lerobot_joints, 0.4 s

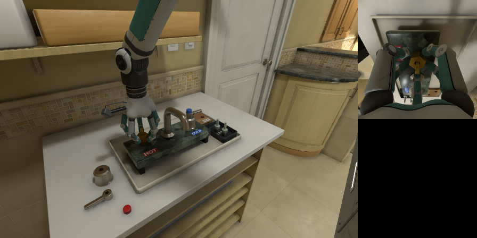R joints -8 54 88 -1 39 72, 647 81 112, 0 -1 -100, 45 -89 1, 46, tips 0 -31 146, 29 -10 147, 18 25 146, -18 25 146, -29 -9 146. Torso joints 861. Base. Camera 205 346 469, 61 -61 -51, -71 -71 0
{"j1.pos": -7.9, "j2.pos": 53.6, "j3.pos": 87.6, "j4.pos": -0.6, "j5.pos": 39.0, "j6.pos": 71.6, "grip.pos": 29, "thumb_x.pos": 0.0, "thumb_y.pos": -31.1, "thumb_z.pos": 146.1, "index_x.pos": 29.3, "index_y.pos": -9.9, "index_z.pos": 146.5, "middle_x.pos": 18.3, "middle_y.pos": 25.3, "middle_z.pos": 146.3, "ring_x.pos": -18.3, "ring_y.pos": 25.3, "ring_z.pos": 146.0, "little_x.pos": -29.3, "little_y.pos": -9.5, "little_z.pos": 146.4, "t1.pos": 860.5, "forward.pos": 0.0, "left.pos": 0.0, "turn_left.pos": 0.0}

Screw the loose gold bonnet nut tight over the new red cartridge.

{"j1.pos": -7.8, "j2.pos": 53.5, "j3.pos": 87.7, "j4.pos": -0.4, "j5.pos": 39.0, "j6.pos": 21.5, "grip.pos": 29, "thumb_x.pos": 0.0, "thumb_y.pos": -31.3, "thumb_z.pos": 145.8, "index_x.pos": 29.3, "index_y.pos": -10.2, "index_z.pos": 146.7, "middle_x.pos": 18.2, "middle_y.pos": 25.6, "middle_z.pos": 146.7, "ring_x.pos": -18.2, "ring_y.pos": 25.2, "ring_z.pos": 146.1, "little_x.pos": -29.2, "little_y.pos": -9.3, "little_z.pos": 146.4, "t1.pos": 860.5, "forward.pos": 0.0, "left.pos": 0.0, "turn_left.pos": 0.0}
